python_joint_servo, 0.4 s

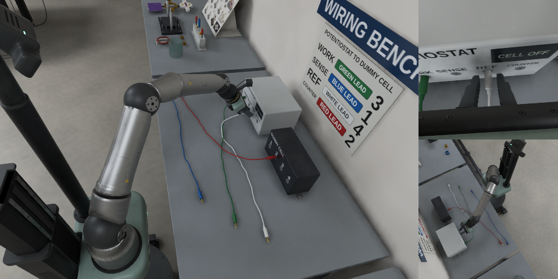R joints -61 41 -28 76 -17 36 55, 624 426 59, 66 0 -75, 0 -100 0, 27. Torso joints 365. Base. Camera 222 -343 796, 19 64 -74, 97 -22 7
arm.servo_j([-1.064, 0.714, -0.481, 1.329, -0.297, 0.629, 0.967])
arm.gripper.move(0.027)
torso.move(0.365)
base.move(0.000, 0.000, 0.000)

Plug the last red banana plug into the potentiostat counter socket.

arm.servo_j([-1.087, 0.698, -0.497, 1.336, -0.310, 0.637, 0.979])
